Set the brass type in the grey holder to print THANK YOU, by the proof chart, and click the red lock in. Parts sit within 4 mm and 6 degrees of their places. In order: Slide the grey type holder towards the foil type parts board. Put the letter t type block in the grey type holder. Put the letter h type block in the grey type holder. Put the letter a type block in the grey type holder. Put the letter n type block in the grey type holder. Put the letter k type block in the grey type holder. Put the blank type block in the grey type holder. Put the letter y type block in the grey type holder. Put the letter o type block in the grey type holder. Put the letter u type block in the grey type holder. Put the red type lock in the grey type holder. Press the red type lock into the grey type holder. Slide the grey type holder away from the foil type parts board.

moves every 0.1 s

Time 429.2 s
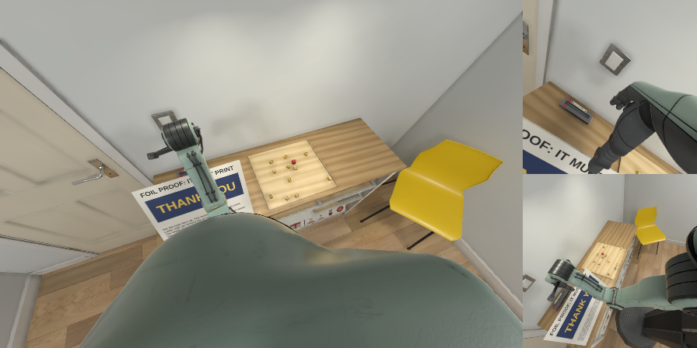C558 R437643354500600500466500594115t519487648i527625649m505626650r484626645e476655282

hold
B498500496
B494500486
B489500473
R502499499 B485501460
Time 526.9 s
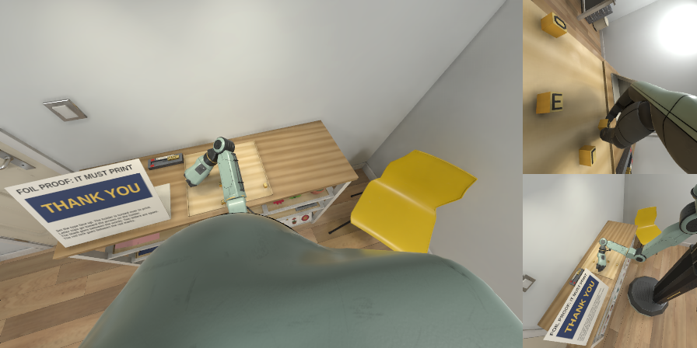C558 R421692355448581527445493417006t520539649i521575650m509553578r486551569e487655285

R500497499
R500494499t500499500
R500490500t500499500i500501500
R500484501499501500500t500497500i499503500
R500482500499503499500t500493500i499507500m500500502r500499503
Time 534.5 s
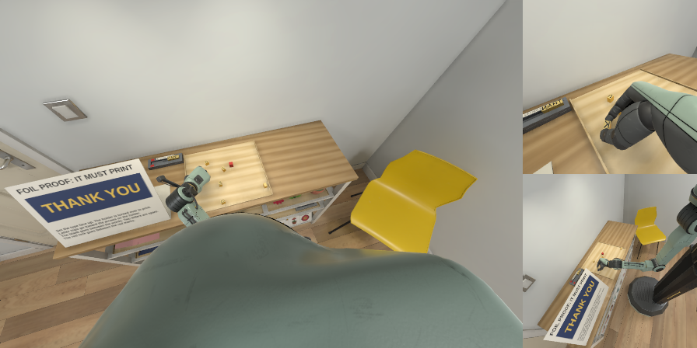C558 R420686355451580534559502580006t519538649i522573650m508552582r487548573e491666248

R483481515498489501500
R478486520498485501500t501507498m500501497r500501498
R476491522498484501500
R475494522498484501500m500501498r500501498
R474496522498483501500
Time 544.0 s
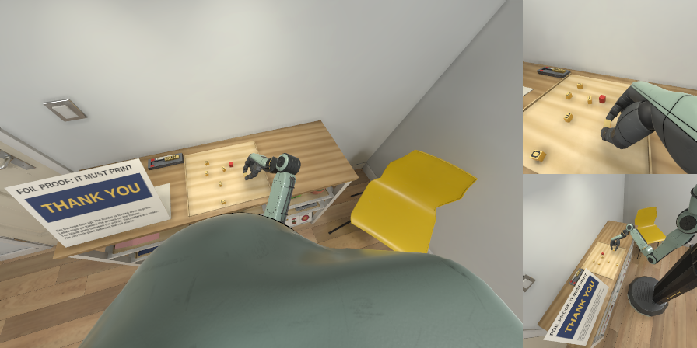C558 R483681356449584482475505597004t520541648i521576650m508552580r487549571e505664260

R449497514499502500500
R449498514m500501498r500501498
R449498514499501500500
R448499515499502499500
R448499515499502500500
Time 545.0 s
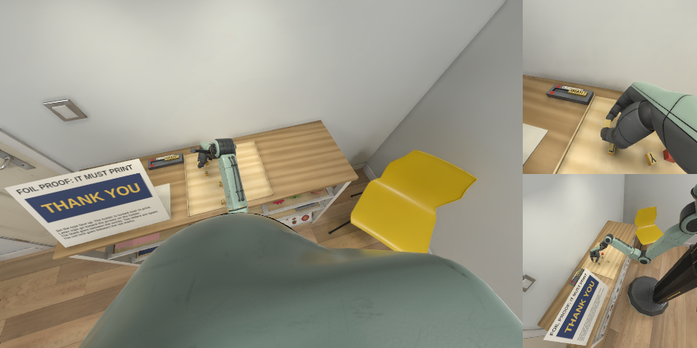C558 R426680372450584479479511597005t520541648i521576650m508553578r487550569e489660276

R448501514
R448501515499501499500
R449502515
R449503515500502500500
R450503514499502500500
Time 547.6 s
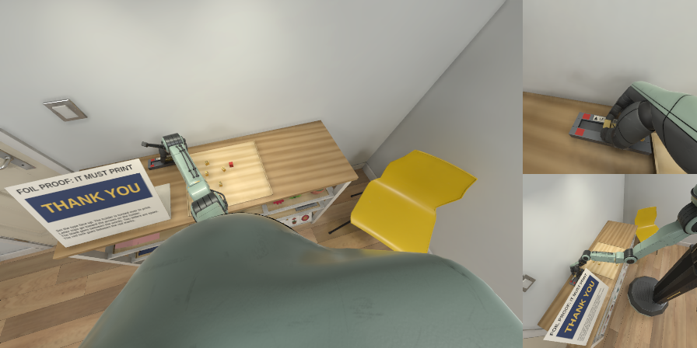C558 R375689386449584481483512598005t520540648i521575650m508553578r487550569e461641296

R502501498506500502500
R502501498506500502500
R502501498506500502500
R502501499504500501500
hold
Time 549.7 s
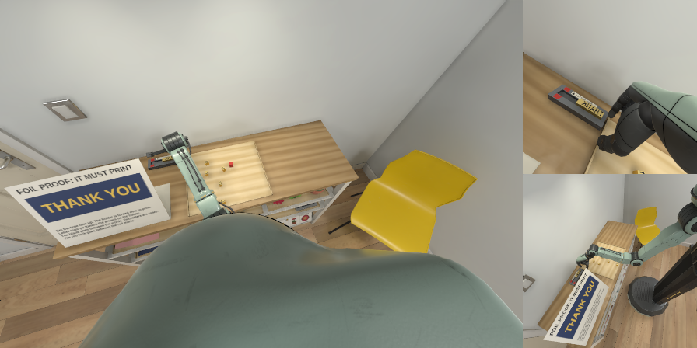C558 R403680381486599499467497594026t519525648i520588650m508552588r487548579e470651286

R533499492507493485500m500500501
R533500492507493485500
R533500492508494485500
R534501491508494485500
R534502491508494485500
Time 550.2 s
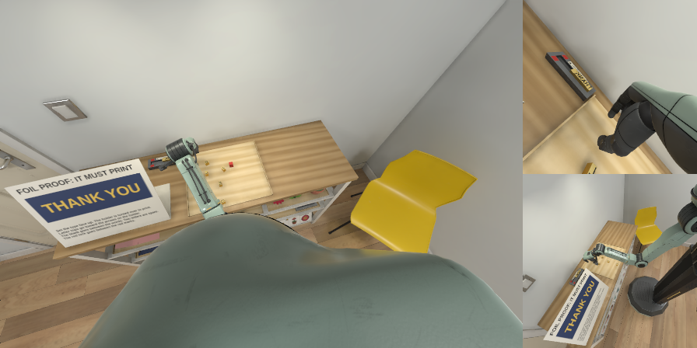C558 R422679377513598513454494589026t519525648i520588650m508552589r487548580e476657277

R535503491509494485500
R536504491509494486500
R537505491509494486500
R537506491510495487500
R536508491509495488500
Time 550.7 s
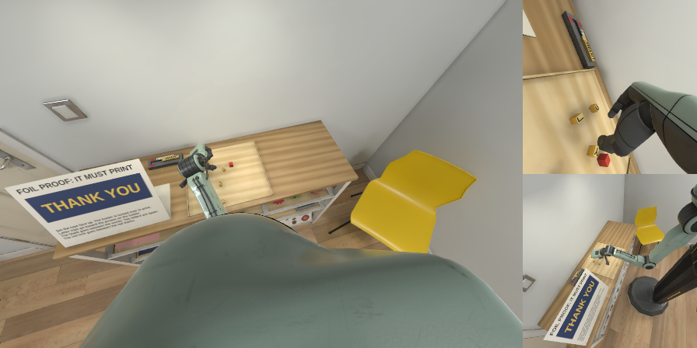C558 R444681372535588533443492582026t519525648i520588650m508552589r487548580e485663263

R533510492507496490500
R525512494504498494500
R516512497502499497500
R508507499
hold
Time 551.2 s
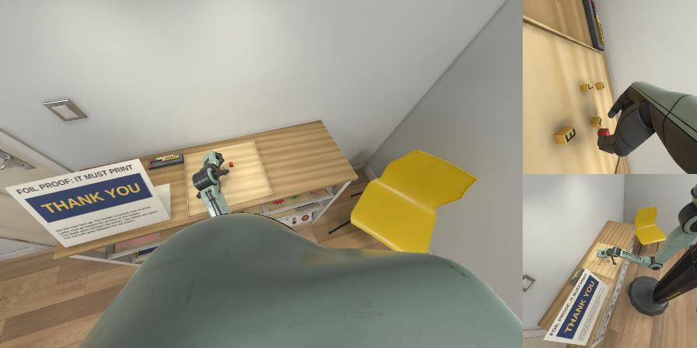C558 R456686370542581541438492578026t519525648i520588650m508552589r487548580e492665253

hold
hold
R497505503t500503500i500497500
R495510505500501500500t500505500i500495500
R496511505i500495500
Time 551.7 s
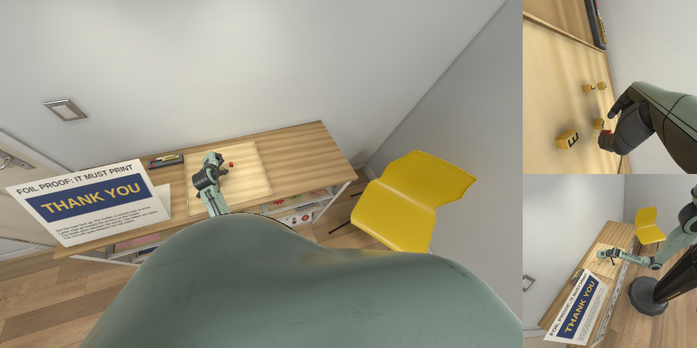C558 R455689371543581541439492579021t519528648i520584650m508552589r487548580e492665254

R497510503t500504500i500495500
R499508501t500503500i500495500
R500505500t500503500i501495500
R500503499t500503500i501495500
Rt500504500i501495500
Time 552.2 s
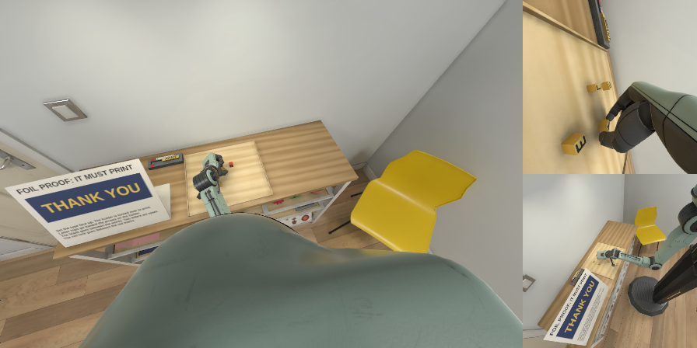C558 R454692372543581541439492579013t520533649i521577650m508552589r487548580e492665253

R500500500t500504500i500495500
Rt500504500i500495500
Rt500504500i500495500
R500498500t500499500i500499500
R500493500t500503499i501496498m500500499r500500499
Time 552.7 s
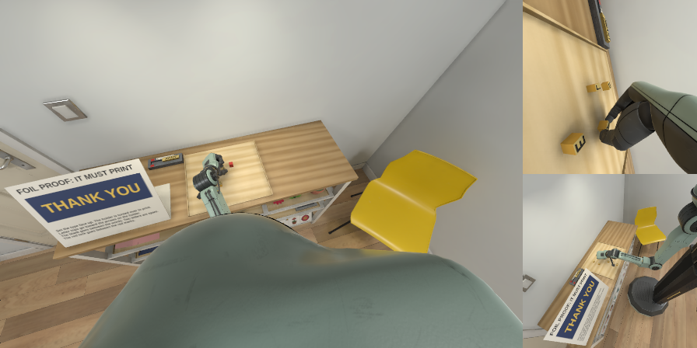C558 R454691372543581541439492579008t520535649i521573651m508552589r487548580e492665253

R500487500t500506498i501493497m500500496r500500496
R500482500i501495498
R497482499500495500500t500507498m500500496r500500496
R493487497500488500500i501495499m500500496r500500497
R492492496500484500500m500500496r500500497
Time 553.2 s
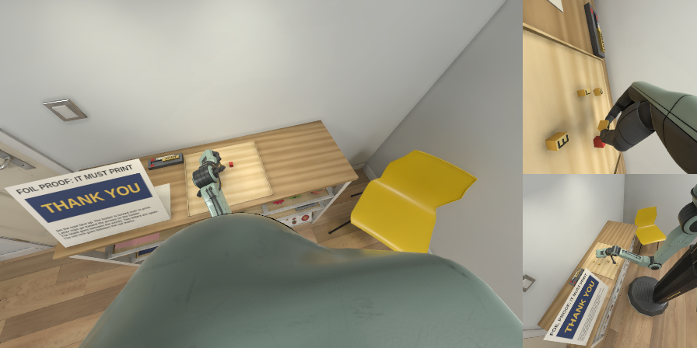C558 R452683371537581546430492571006t520537648i522572650m508553583r487548574e492665254

R492495496500482500500t501505499m500500496r500501497
R491497496500482500500
R491498496500483500500m500500497r500501497
R492498496500483500500
R492498496499482500500
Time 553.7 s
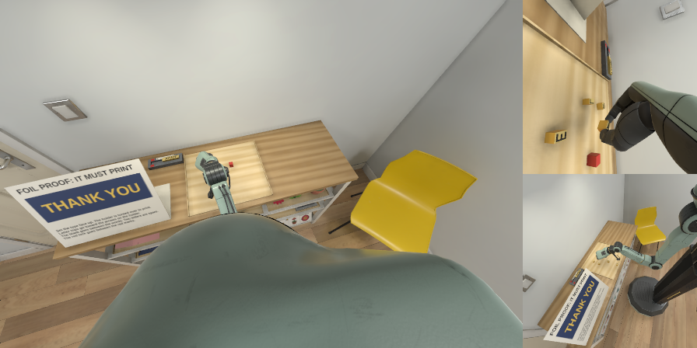C558 R446682369520580556410493543007t520537648i522572650m508553579r487550570e494666253

R492499497499482501500m500501499r500501499
R491499497500482501500
R490499497500482500500
R491499497500482500500
R491499497499482500500
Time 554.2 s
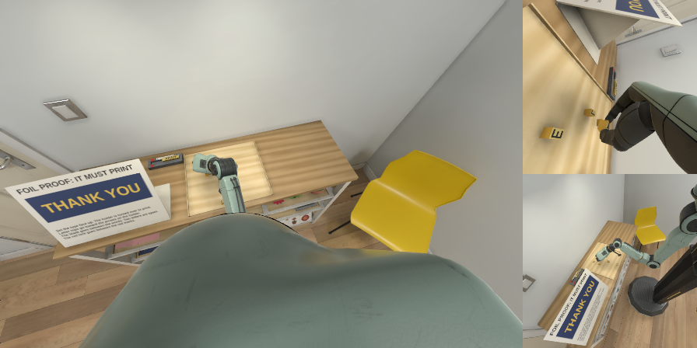C558 R440681367499581559401492509007t520537648i522572650m508554578r487551569e494665257

R491499497499482500500
R491500497500482500500
R491500497500481500500
R490500498499481500500
R490500498499482500500
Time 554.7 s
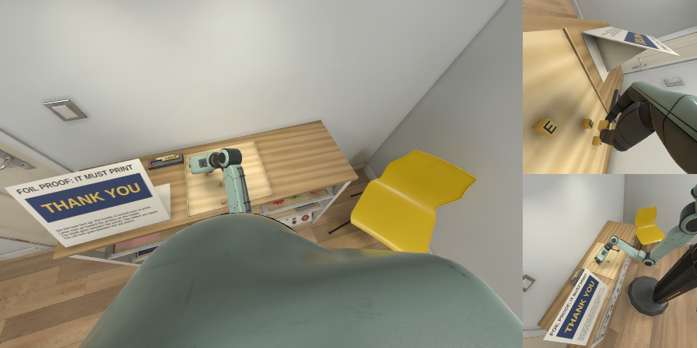C558 R434681366479581555404493474007t520537648i522572650m508554578r487551569e493663266

R490501498499482500500
R490501498499482500500
R489500498500482500500
R489501498500482500500
R489502497499482500500
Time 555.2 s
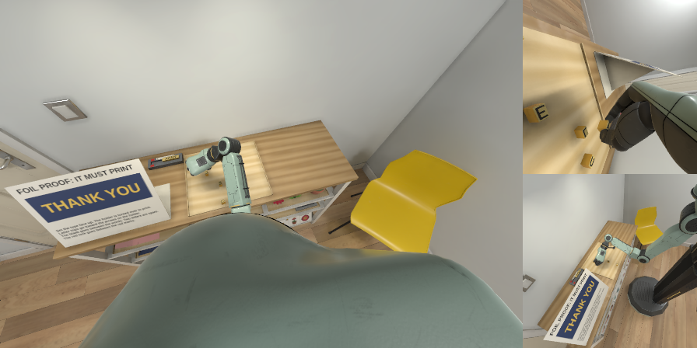C558 R427682364461581544419493442007t520537648i522572650m508554578r487551569e490659278

R488502498499482500500
R487503498500482500500
R486505497500481500500
R488509497499486500500
R492514499499494499500
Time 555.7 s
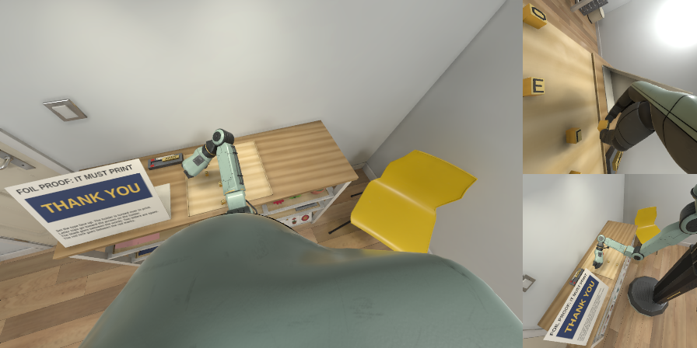C558 R420686362449581530440492420007t520537648i522572650m508554578r487551569e486653290

R497516499
R500513499
R500510499
R500508500
R500505500
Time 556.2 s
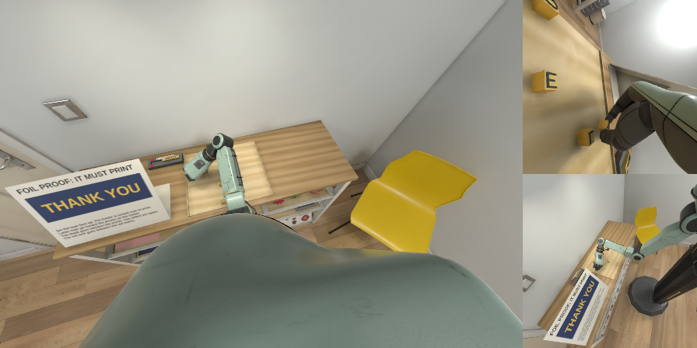C558 R419692362450581530440492420007t520537648i522572650m508554578r487551569e485653290

hold
hold
Rt501505499i500496499
R500499501t500502500i500499500
R500498501t500499500i500501500
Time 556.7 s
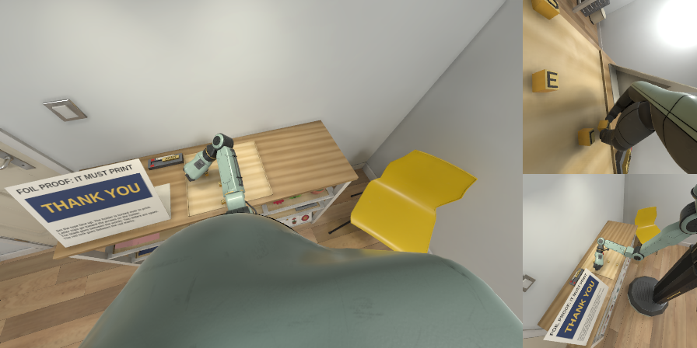C558 R419692362450581530440492420008t520536649i521573650m508554578r487551569e485653290

R500497500
R500494500t500499500
R500490500t500499500i500501500
R500485500500501500500t500497500i500503500
R500482499499503499500t500493500i499509500m500499503r500499503
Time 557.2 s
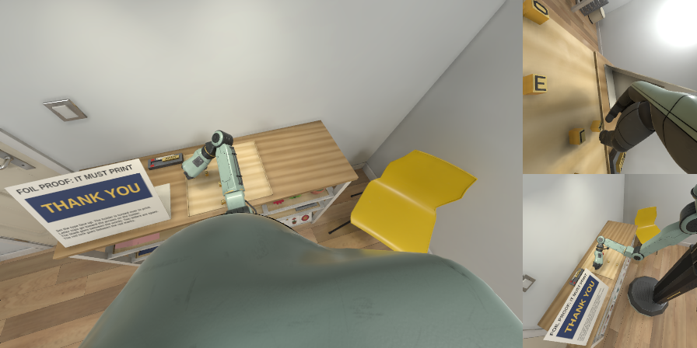C558 R419686362450581530439492421012t520533648i522575650m508554578r487550569e485653290

R499485499498509497500t500490500i498511500m500499506r500499506
R497490499497514496500t500491500i498510500m500501505r500499507
R497494499496517495500t500496500i499506500m500501505r500499506
R498495499495517495500r500499504
R498496499495517496500m500500503
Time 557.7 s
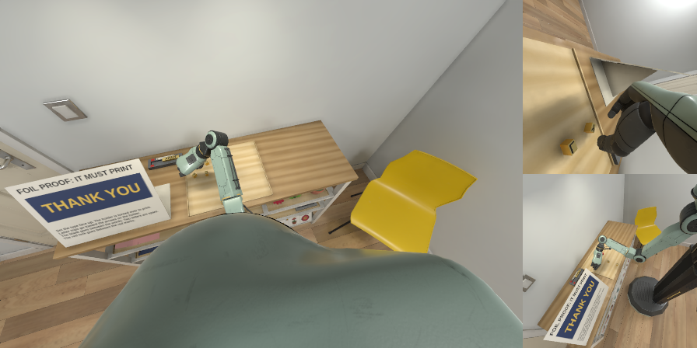C558 R419682362467588536419493442027t520524648i520587650m508554586r487548578e485655285

R498497500494517497500m500500502r500500502
R498497500494517497500m500500502r500500501
R498497500494517497500
R498498500494517497500m500499502
R498498500494517497500
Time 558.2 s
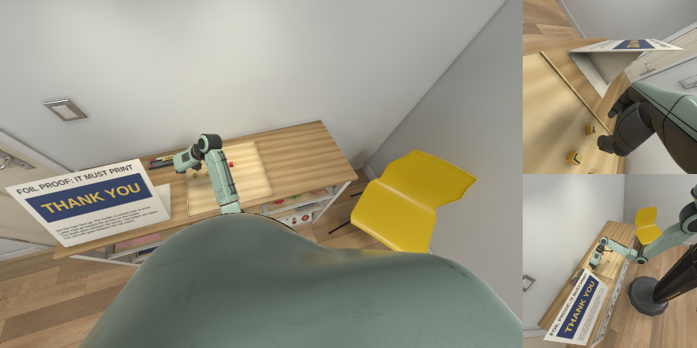C558 R418681362485593533404494473027t520524648i520588650m508553589r487548580e484657281

R498498500494516498500
R499498501494516499500
R499498501494517499500
R498498501493517499500
R499499501493517500500
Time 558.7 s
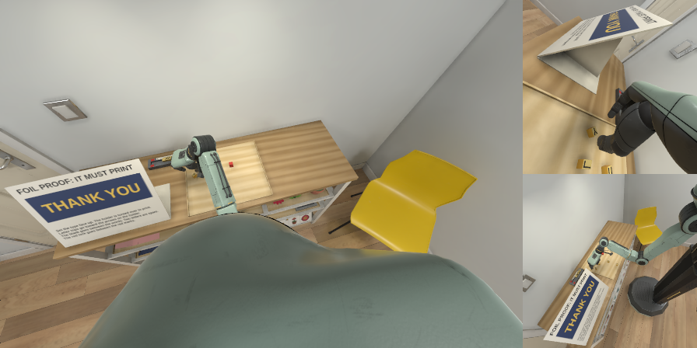C558 R418680362496597523400495506027t520524648i520588650m508552589r487548580e482657279

R499499501494517500500
R499499501494517501500
R500499501494517501500
R500499501493517501500
R500499501493516502500
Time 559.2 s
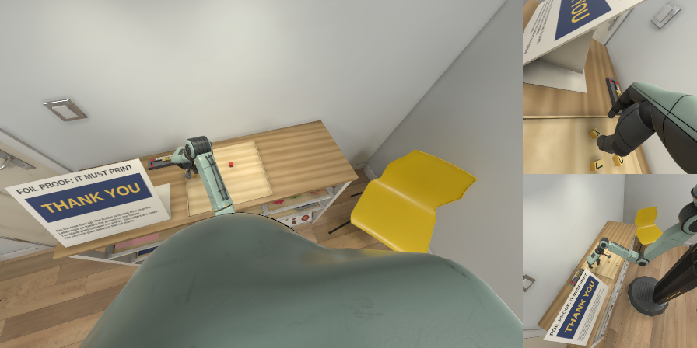C558 R418679362500599510408496539027t520524648i520588650m508552589r487548580e481658278

R500500501494516503500
R500500500494517503500
R501499500494517503500
R501499501495517503500
R501500501495517504500
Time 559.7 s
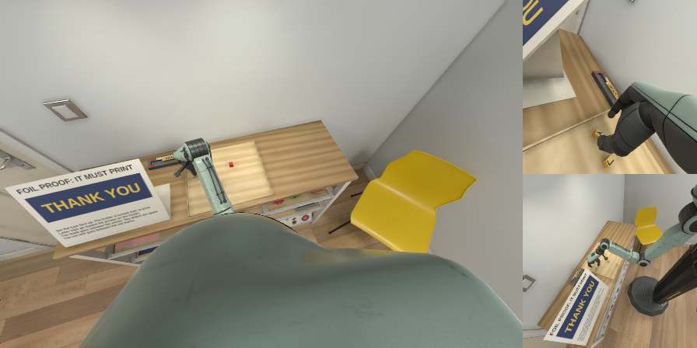C558 R418679362495600500426497567027t520524648i520588650m508552589r487548580e481659276

R501501500495517504500
R501500500495517505500
R501500500496517505500
R501501500496517505500
R501501499496516505500
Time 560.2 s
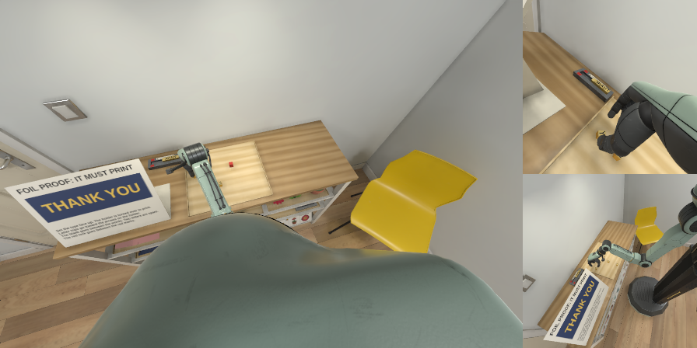C558 R418680362484599494453498588027t520524648i520588650m508552589r487548580e482660272

R501500499497516506500
R502501500497517506500
R502502499497517506500
R501501499498517506500
R501501498499517506500
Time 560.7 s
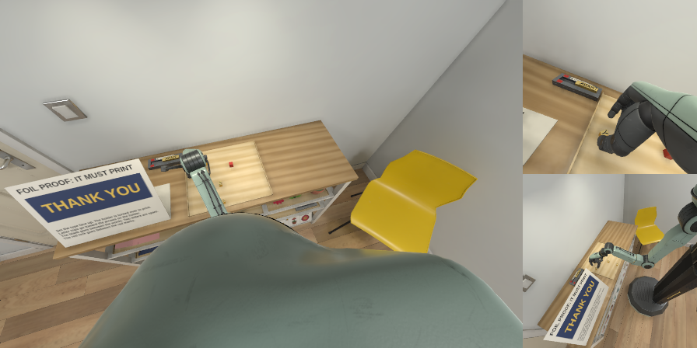C558 R419680361470595496484499599027t520524648i520588650m508552589r487548580e484662267

R501501498499517507500
R501502498499517507500
R501502498499517507500
R501502499500516507500
R501503498501516506500
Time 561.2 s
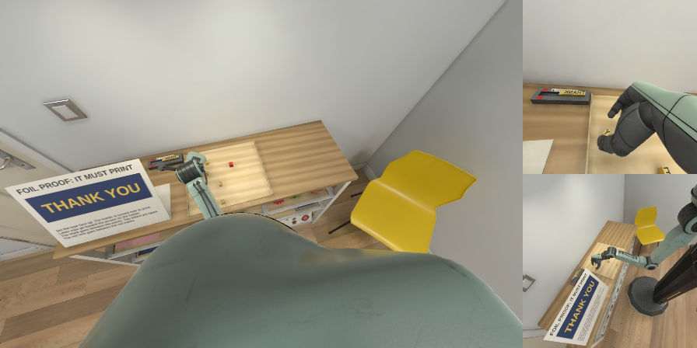C558 R419681361458591507517500599027t520524648i520588650m508552589r487548580e486664261

R500503497501516506500
R500502497501516506500
R501503498501516506500
R500503498502515506500
R500504498502515506500
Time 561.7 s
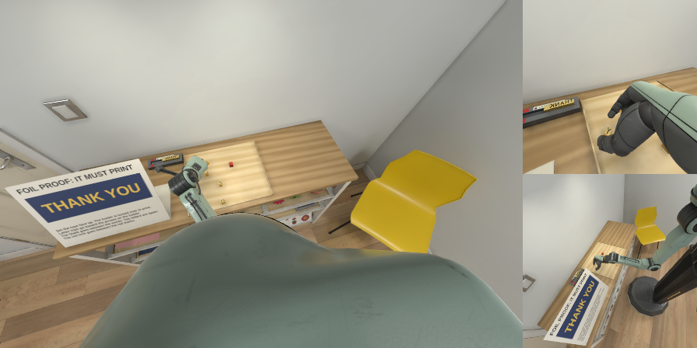C558 R419682360452585523545501589027t520524648i520588650m508552589r487548580e487665256

R500505497502515505500
R499505497502513504500
R499506498502511504500
R499509499502507503500
R500510499501504501500
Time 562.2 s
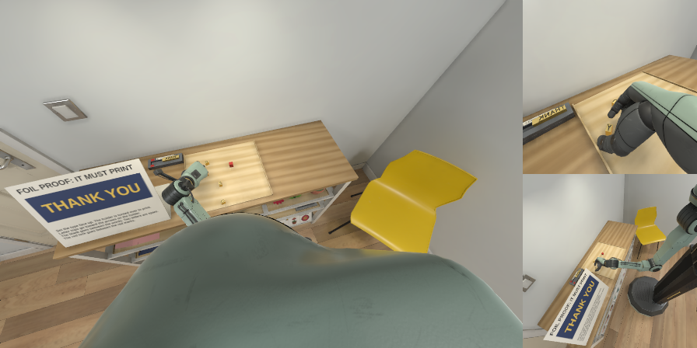C558 R418686360452580536562502578027t520524648i520588650m508552589r487548580e487665253

R500506499
R500502500
hold
hold
R502504503500501500500t500503500i500496500
R505509506500502500500t500505500i500494500
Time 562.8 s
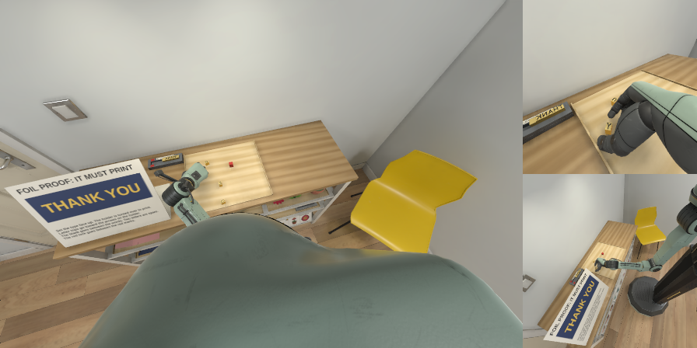C558 R419688360453580537564502577025t520525648i520587650m508552589r487548580e487665253

R504511505500502500500i500494500
R502511503t500504500i501494500
R500508501500501500500t500503500i501494500
R500505500t500503500i501494500
R500503500t499504500i500494500
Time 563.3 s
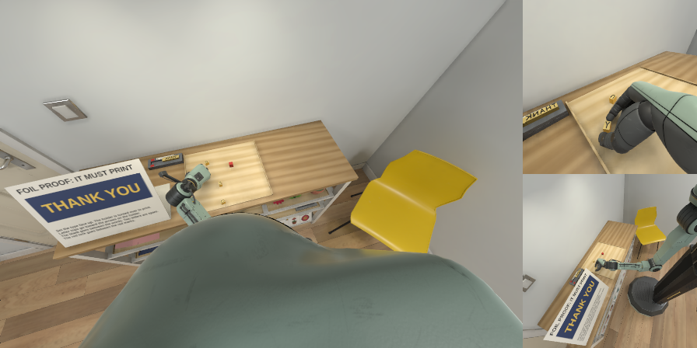C558 R420692362454580538565502576014t520531649i521577650m508552589r487548580e487665253

Rt499504500i500494500
Rt500504500i501494500
Rt500504500i501494500
R500499499t500501500i500497499
R500495499t501505499i501495498m500500498r500500498
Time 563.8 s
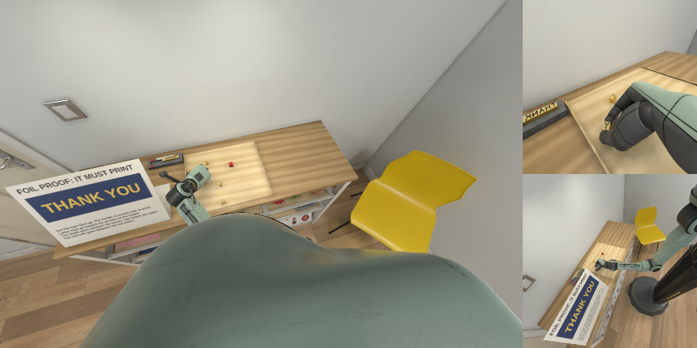C558 R420693362454580538565502576008t519535649i521571651m508552589r487548580e487665253

R500491500t501507498i501494497m500500496r500500496
R500486500t501508498i501493498
R498483501500499501500m500500496r500500496
R489481506499493501500m500500496r500500497
R480481512498487501500m500500496r500500497
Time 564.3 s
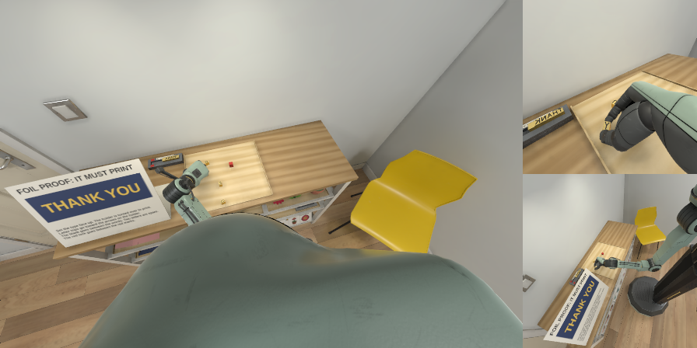C558 R418685363451580535562503579007t519536649i521570650m508553583r487548574e485664255

R475486515498485501500m500500496r500501497
R473492516498484501500
R473495516498483501500m500501497r500501498
R473496516498483501500
R472497516497483501500r500501498
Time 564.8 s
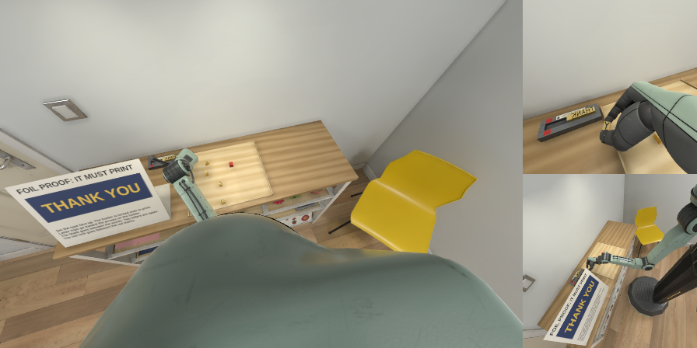C558 R403680371442580515535507593007t519536649i521570650m508554578r487550570e478661267

R471499516497483501500
R470500517498483501500
R470501516498483500500
R471501516498484500500
R473502515497486500500
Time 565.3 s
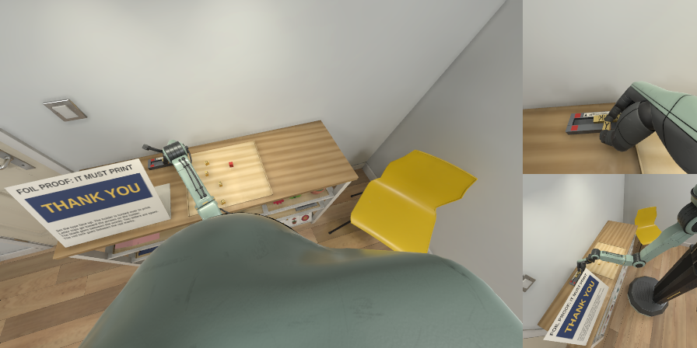C558 R386680379441580492503512599008t519536649i521570650m508554578r487550569e470652283

R474503514498487500500
R476504513498489500500
R481505510499492500500
R485505508499494500500
R489507505
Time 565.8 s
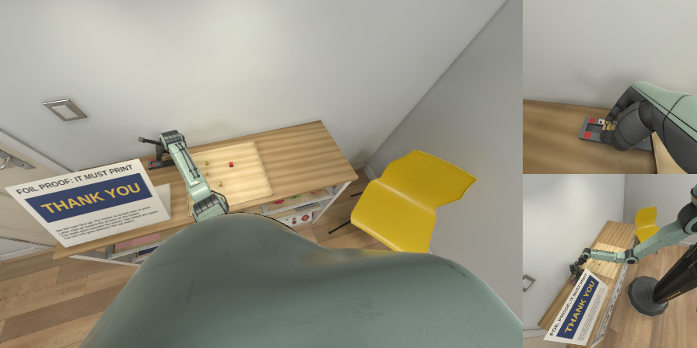C558 R374682384444580477484516597008t519536649i521570650m508554578r487550569e462641296

R492508504500499500500
hold
hold
hold
R500505501
